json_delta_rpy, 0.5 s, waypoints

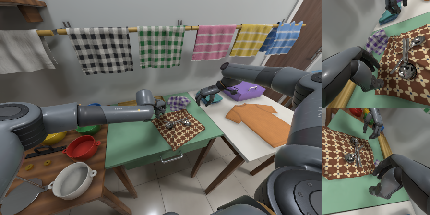R 585 -452 879, 2 6 -100, 48 87 7, 30, tips 16 24 124, 26 70 125, 6 70 124, -13 40 67. L 599 -164 856, 6 -4 -100, -72 69 -7, 32, tips 17 -22 124, 26 -71 125, 6 -71 125, -13 -40 66. Base. Head -17 40. Camera 131 -25 1320, 73 -23 -64, -30 -95 0

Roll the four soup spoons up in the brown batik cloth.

{"right": {"position": {"x": 0.1, "y": 0.0, "z": -0.6}, "thumb": {"thumb_x": 0.1, "thumb_y": 0.5, "thumb_z": 0.1}, "index": {"index_x": -0.1, "index_y": 0.1, "index_z": 0.0}, "middle": {"middle_x": 0.0, "middle_y": 0.1, "middle_z": 0.0}, "ring": {"ring_x": -0.2, "ring_y": 0.0, "ring_z": 0.1}}, "left": {"position": {"x": 23.6, "y": 53.4, "z": -1.0}, "rotation": {"roll": 0.3, "pitch": 0.9, "yaw": -16.3}, "grip": 0.32, "thumb": {"thumb_x": 0.0, "thumb_y": -0.6, "thumb_z": 0.0}, "index": {"index_x": 0.1, "index_y": 0.2, "index_z": 0.0}, "middle": {"middle_x": 0.0, "middle_y": 0.3, "middle_z": 0.0}, "ring": {"ring_x": -0.2, "ring_y": 0.0, "ring_z": 0.1}}}
